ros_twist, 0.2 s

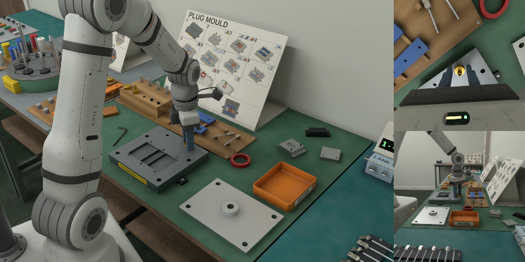R 447 204 44, 0 0 -100, -31 -95 0, 33. Camera -23 -626 729, 43 71 -56, 84 -54 -4

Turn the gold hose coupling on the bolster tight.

twist: {linear: {x: 0.000, y: 0.000, z: 0.000}, angular: {x: 0.00, y: 0.00, z: 0.01}}
gripper: {position: 0.000}
